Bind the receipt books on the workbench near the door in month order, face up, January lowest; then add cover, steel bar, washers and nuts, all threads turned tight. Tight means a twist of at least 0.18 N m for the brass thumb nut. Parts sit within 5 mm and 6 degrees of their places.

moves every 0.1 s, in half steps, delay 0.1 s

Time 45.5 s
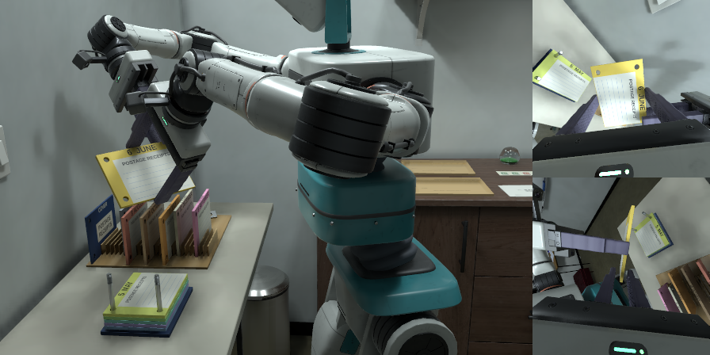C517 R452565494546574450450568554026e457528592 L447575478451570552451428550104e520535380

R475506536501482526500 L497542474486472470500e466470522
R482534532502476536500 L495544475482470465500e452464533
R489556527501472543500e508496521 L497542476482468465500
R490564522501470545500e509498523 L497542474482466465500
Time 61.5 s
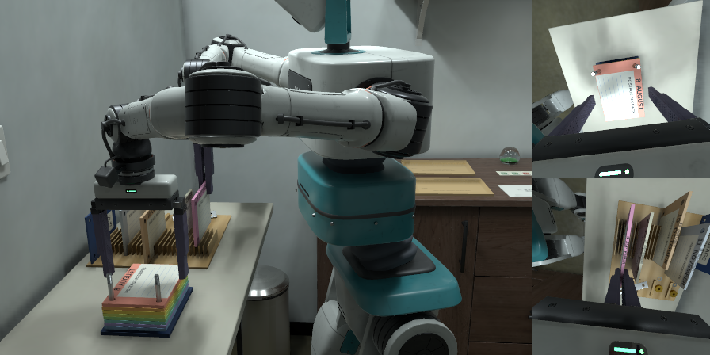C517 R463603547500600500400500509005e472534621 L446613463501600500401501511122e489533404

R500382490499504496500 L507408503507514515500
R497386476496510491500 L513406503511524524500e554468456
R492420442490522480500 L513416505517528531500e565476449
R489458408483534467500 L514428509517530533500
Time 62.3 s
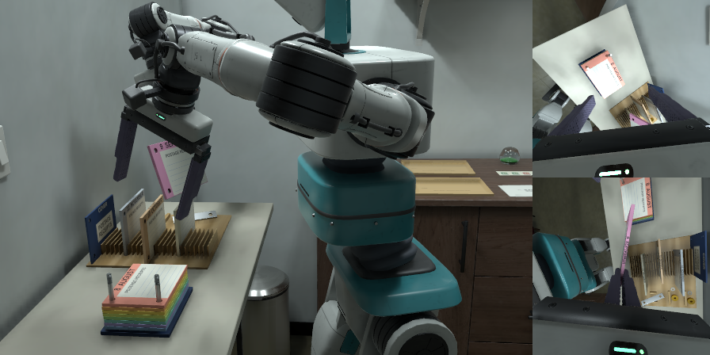C517 R459573519530593479416537539005e465522605 L450579467465590527420456540122e512526386

R480480396480538463500e474520456 L500456529517530533500
R482480404481536467500 L497462533517530533500
R484484424484530475500 L490476539516526527500
R488488445490522482500 L484494540513522522500
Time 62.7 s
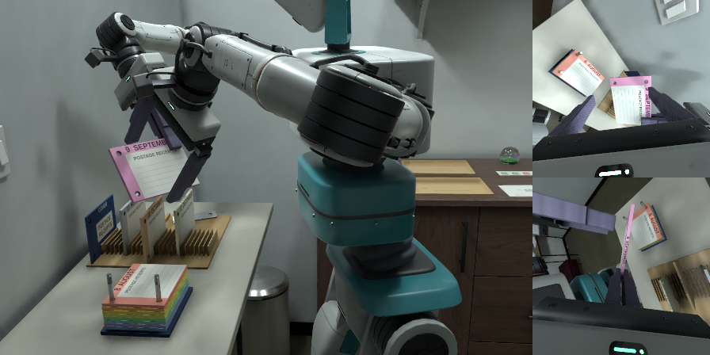C517 R456569499543580458439560552005e459526594 L450570472453576545442435549122e522532380

R494496471494512491500 L480512533507512513500
R498498492497504496500 L481522525
L489514515
L497506505502500500500
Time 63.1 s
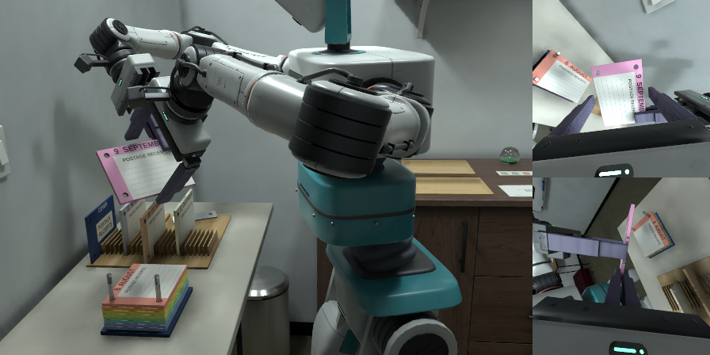C517 R454567492546574450451568555005e457528592 L446572480451568554454427550122e520535380

hold
L502500498500500500500
L500500500500500500479
hold
hold
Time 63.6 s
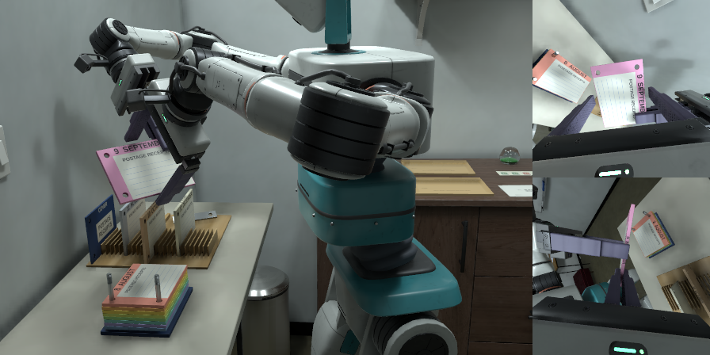C517 R454567492546574450451568555005e457528592 L446572480451568555454426550122e519535380

hold
hold
hold
R500500500500500500521 L500500500500500500496
hold
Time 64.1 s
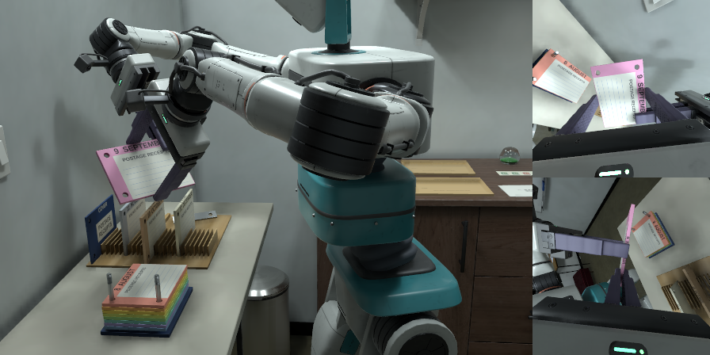C517 R454567492546574450451568555005e457528592 L446572480451568555454426550104e519535380

hold
hold
R498498500 L502502498
R490484510 L506516489497496495500
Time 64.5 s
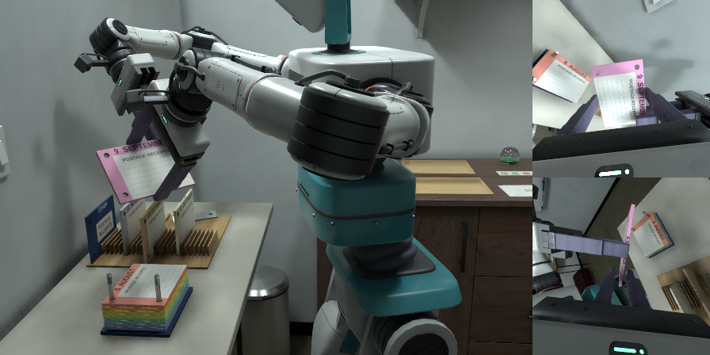C517 R454567492546574450451568555026e457528592 L446573480451568555454426550104e519535380

R480472523500498502500 L508530480494490489500
R470484533501490514500 L503538477490482480500
R465506538501482526500 L499542476486474470500e466472522
R467534536501476535500e507492513 L495542475483468467500
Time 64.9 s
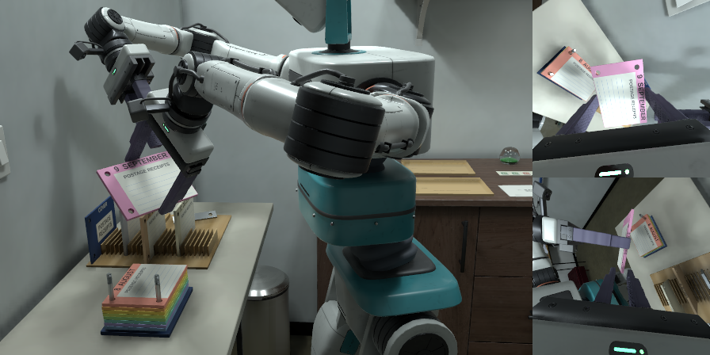C517 R449564497543577453443564552026e458527593 L447580476454577545441436548104e518535381

R471556529501472543500e505496515 L495542475480466465500
R474564524501470545500e506502519 L497544474480466465500
R474566524503470544500 L499542474482468465500
R472564522503468544500 L499542474482468465500
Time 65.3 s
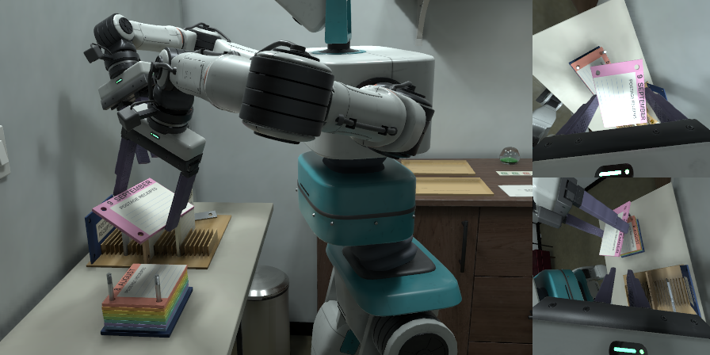C517 R442576504525588461416540537026e459526596 L446589470469592523415462537104e507528389

R472564522501468545500 L499542476480468465500
R474568522501472543500 L499542476480468465500
R475570519502476538500 L500542480483470469500
R484566512501482526500e504518518 L501546485490480480500
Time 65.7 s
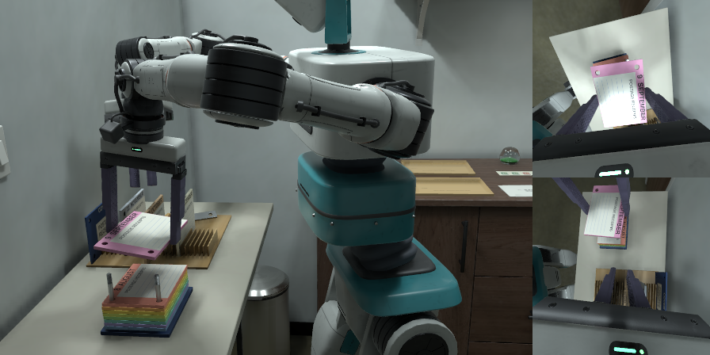C517 R437589508506594465402513518026e460530602 L446598465489599506403488520104e495526399

R493556506501490512500e502512510 L500546490494488489500
R498532502e501508506 L499528494
Re500504502 L500508500500500498500
hold
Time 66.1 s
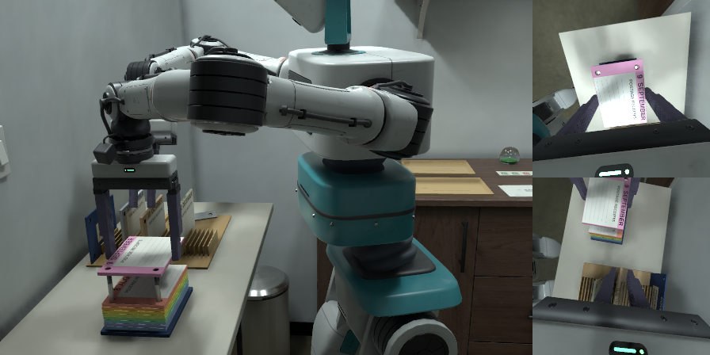C517 R435601510497594466400500509026e461533604 L446607463500600499400500509104e490529403

hold
R500522500 L500510500
R500544500 L500524500
R500550500 L500538500
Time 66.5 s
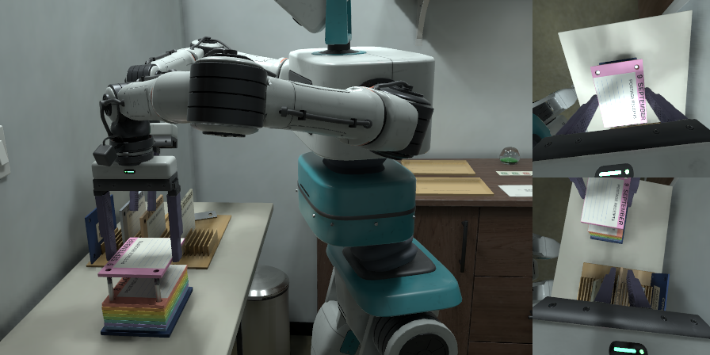C517 R435604510497594466400500509026e460534604 L446608463500600500400500510104e490530403

R500546500 L500544500e496514499
R500530500 L500540500
R500510500500500502474 L500532500500500502518
L500518500
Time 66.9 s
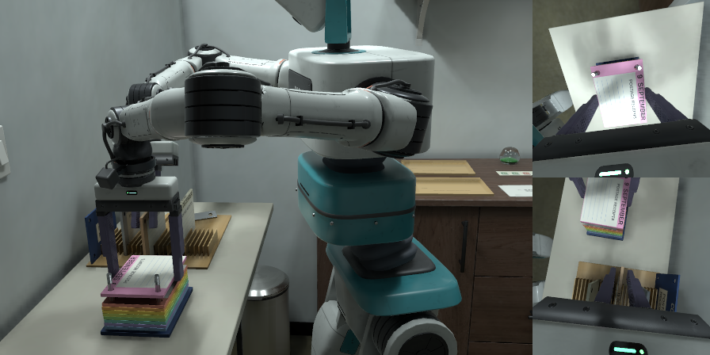C517 R435612510497594466400500509026e459539604 L446617463500600500400500510104e489533404

L500506500500500500500
hold
hold
hold
R500494500 L500496500
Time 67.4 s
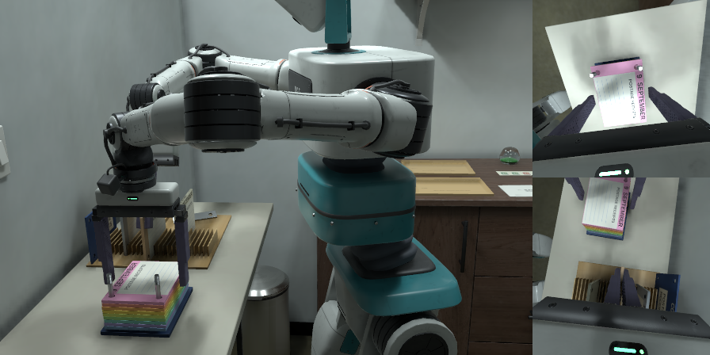C517 R435612510496594466400500509005e460538604 L446619463500600500400500510122e489534404

R500474500 L500480500
R500448500 L500460500
R500416500 L502436500500502502500
R500394500e510454498 L504418499503506505500e522462487
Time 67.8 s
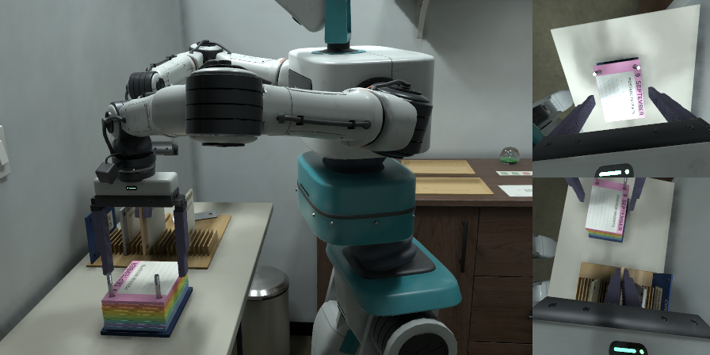C517 R435604510496594466400500509005e460536604 L446612463500600500401500510122e489533403

R501384494499504496500e508448490 L508410498507514515500e542460469
R502386481496508493500e504454479 L512408498512520526500e560470453
R502414451490518480500e492472461 L516416497515526532500e570484442
R500448422485532466500e481490447 L516426499517528533500
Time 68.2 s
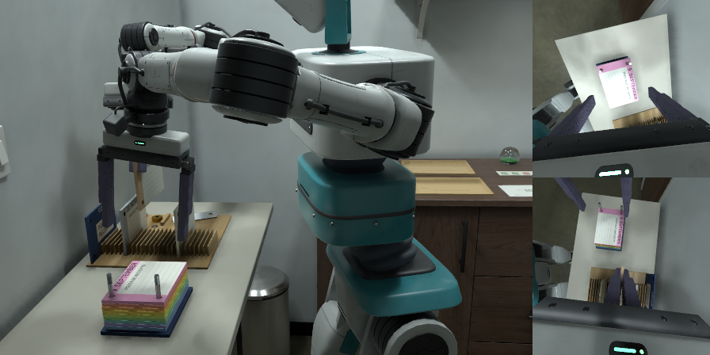C517 R435579507499593464401504514005e462526602 L448592462485599507404484521122e498525397

R497468411482538461500e478502443 L513434501517528533500
R495472409482538461500 L509436504515530534500
R496472411482538463500 L508440511515530534500
R496472411480538463500 L505446513517530533500
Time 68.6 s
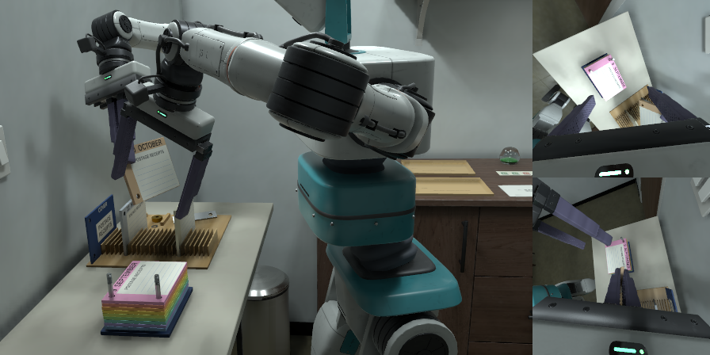C517 R434571487514586450415536538005e457525589 L451577463463589525419456538122e515526385

R496474415480536465500e487514460 L500452518517528533500
R494474422483534467500e492506463 L495458524517528533500
R495478440486526474500 L490474529514526530500
R497486458490518484500 L484490530511520522500
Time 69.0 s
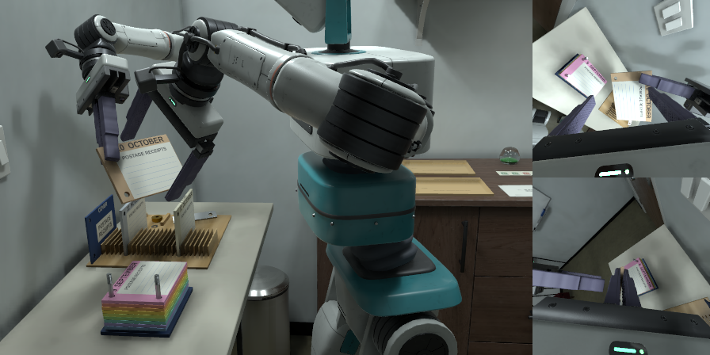C517 R433565469520573435440562551005e454528579 L450567467449573545443432547122e527533378

R498492480494510491500 L480508529507510513500
R499498496 L479520525
L487516515
R500500500
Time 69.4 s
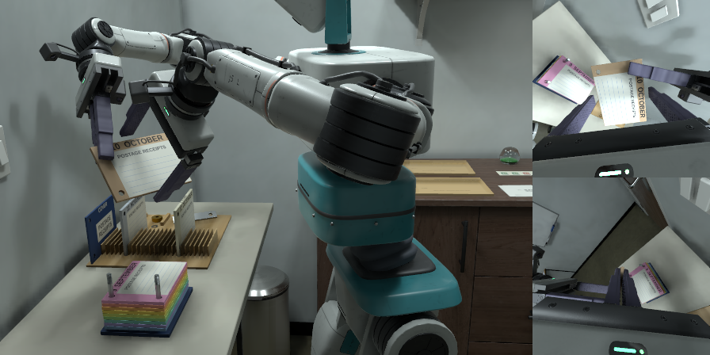C517 R433564465520570431447567552005e454529577 L446569473447567552453426547122e526536378

hold
hold
L500500500500502500479
hold
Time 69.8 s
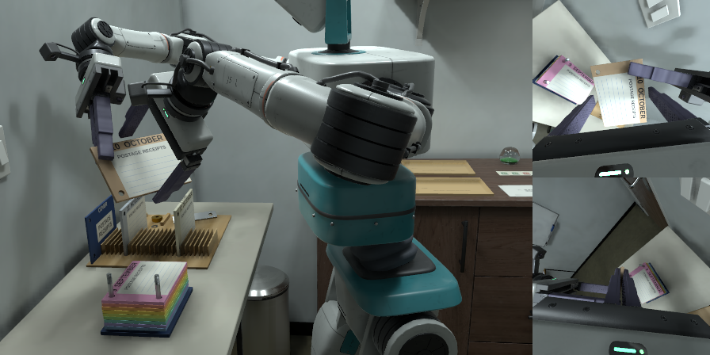C517 R433564465520570431447567552005e454529577 L446569473447567552453426547122e525536378

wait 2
R500500500500500500521
hold
L500500500500500500496
hold
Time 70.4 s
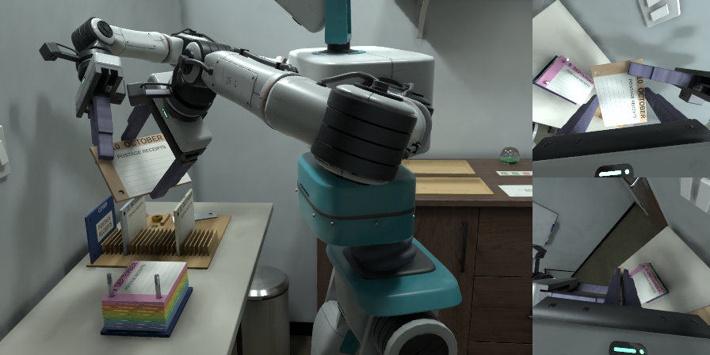C517 R433564465520570431447567552005e454529577 L446569473447567552453426548104e525536378

hold
hold
R499498504 L502502498500498500500
R495484517 L506516491499494496500
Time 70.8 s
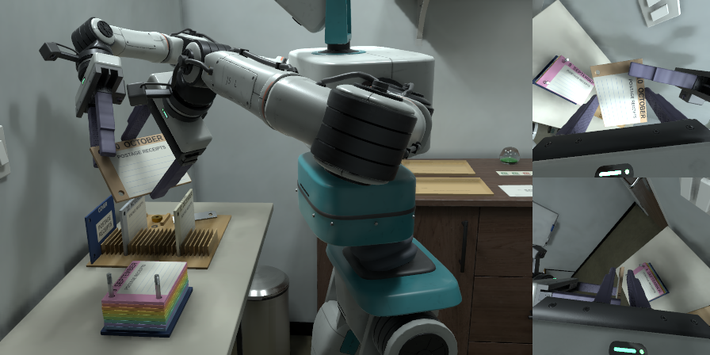C517 R433564465520570431447567552026e454529577 L446569473447567552453426548104e525536378

R491470537502498502500 L509532484496490489500
R488480568508490507500 L505542485489484478500e476482511
R487502595515482511500 L499548486485476468500
R487530613522474518500e510490539 L493548487482470465500
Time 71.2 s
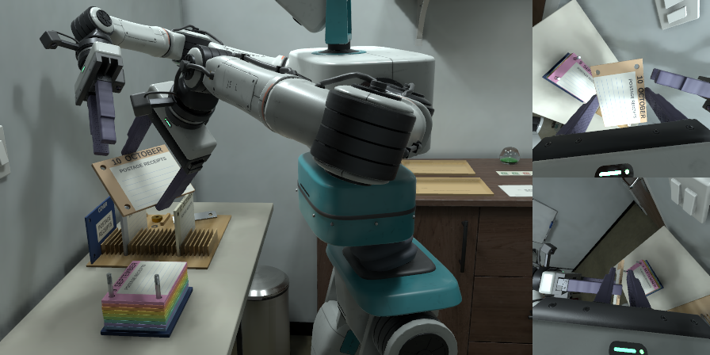C517 R432560473521572434444564552026e455528581 L447575471450574546442432546104e523535379

R491552621527466523500e510492539 L495548485482470465500
R492562624530464524500e511498541 L497548484482470463500
R490562625532464524500e513500540 L497548484482470463500
R490560625532464524500e512500538 L499548486482470463500
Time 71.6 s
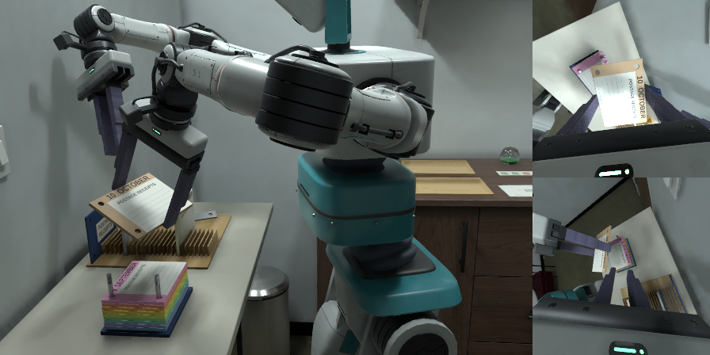C517 R429569500521586454423544547026e457527591 L446586467466591525417458537104e509528387

R489560623530464524500e516502546 L499548486482470463500
R487558623530464524500e521504551 L499546488482470465500
R485558624531464522500e522506548 L500546490485474468500
R486558617529466522500e522510548 L500548492489482478500
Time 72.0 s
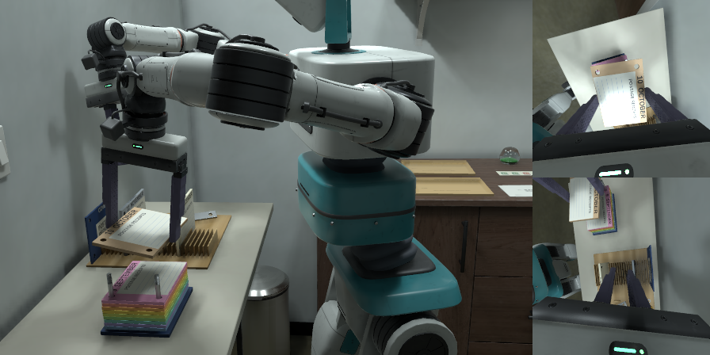C517 R427581524514596476408521532026e461527602 L446596464487599508404485522104e496526399

R489558604525470521500e525514550 L501548494494490489500
R494560567517480513500e515518532 L500530498497494496500
R496556529509492506500e505516513
R498536509e498512502
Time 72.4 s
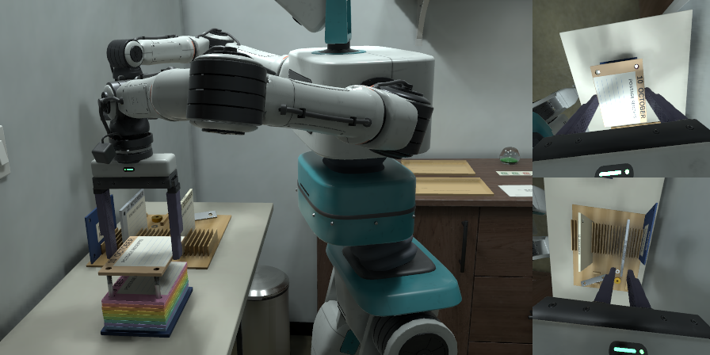C517 R424596549501600498401501510026e466531612 L446607463501600500400501509104e490529404

L500498500
R500500500500500500500
hold
R500502500 L500500500
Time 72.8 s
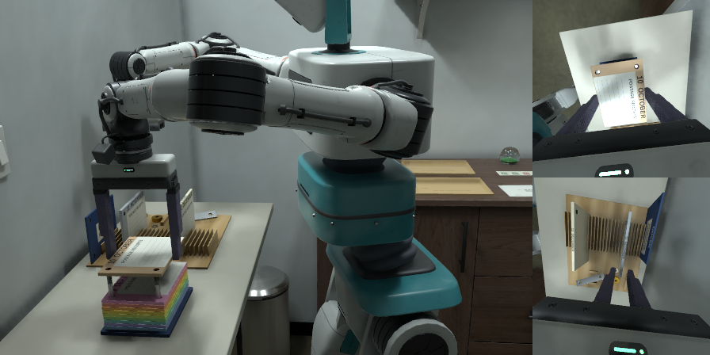C517 R424601551500600500400500509026e466532613 L446606463501600500400501509104e490529404

R500520500 L500510500502502500500
R500540500 L500520500
R500550500 L500532500
R500548500 L500538500
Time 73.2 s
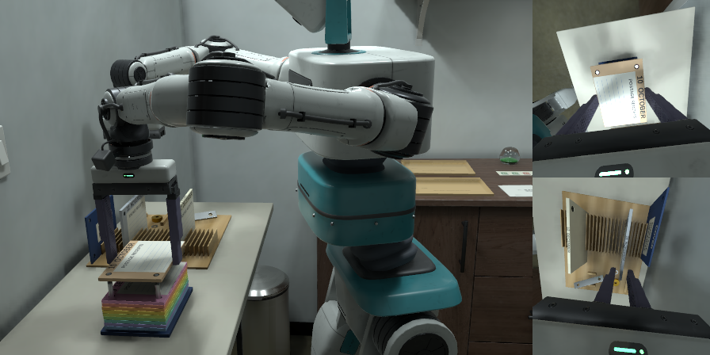C517 R424605551500600500400500509026e466534613 L446609463501600500401501510104e490530403

R502530500 L500536500
R500508500500500500474 L502528500500500500518
L502514500
L500504500
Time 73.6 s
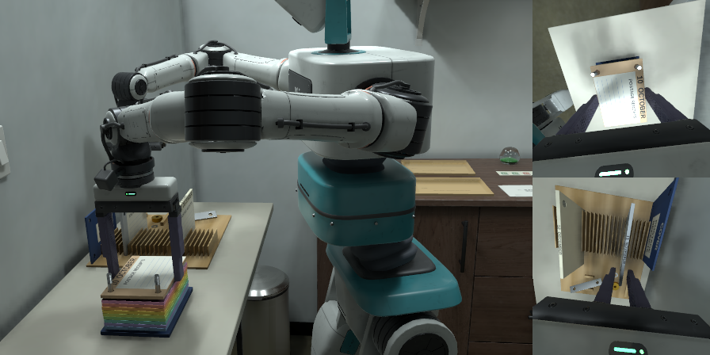C517 R424612551500600500400500509026e465537613 L446616463502600501401501510104e489534403

hold
hold
hold
hold
hold
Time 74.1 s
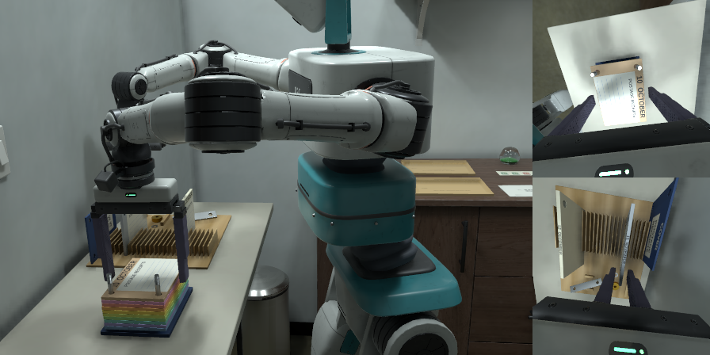C517 R424612551500600500400500509026e465537613 L446617463501600501401501510122e489535403

hold
hold
R500496500 L500496500
R500474498 L500480500
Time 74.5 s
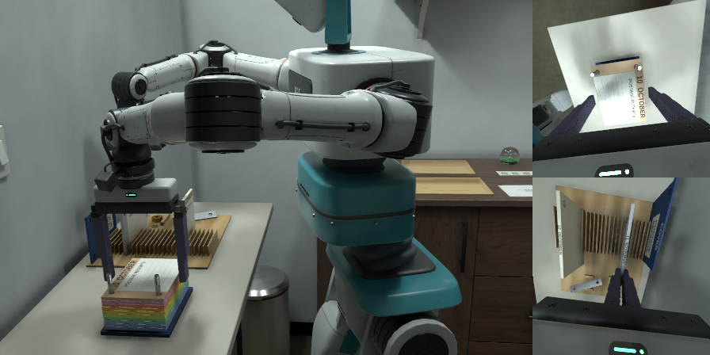C517 R424612551500600500400500509005e465537613 L446617463501600500401501510122e489535403

R500446498e504474499 L500462500e506476501
R500416500e508462498 L500440502501504506500
R502392500e507458494 L501422506504510509500
R506380491497502496500e505454487 L504418509510518518500
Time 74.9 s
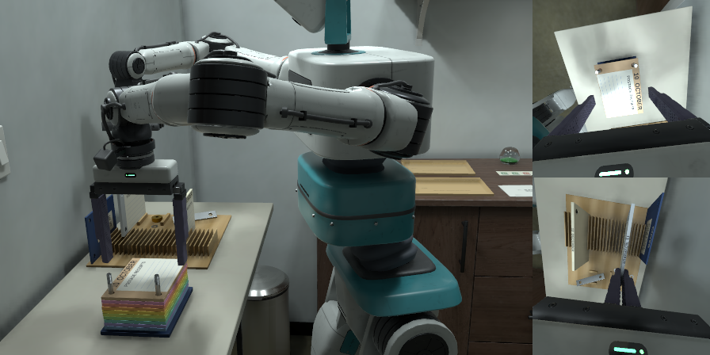C517 R424597551500600500400500509005e466532613 L446606463498600501401498513122e491530403

R513386477496508491500e499454474 L503424514514524528500
R532422440490522480500e485470458 L503434516517528533500
R551460403485534468500e477484450 L504444518517530533500
R560478387482538461500 L504450520517530533500
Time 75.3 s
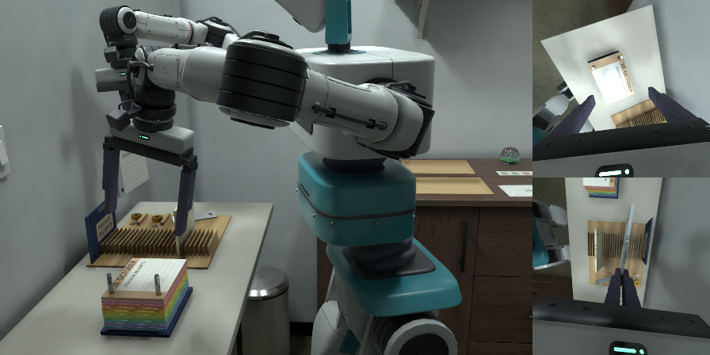C517 R428577544508600495402508517005e465523607 L447592466481597512406478527122e500525395

R561480383480540461500 L506450519517530533500
R562480385480540461500 L508448519517530531500
R560478385480540461500e483512469 L506448519517530531500
R554478388480540461500e490510480 L506448519517530531500
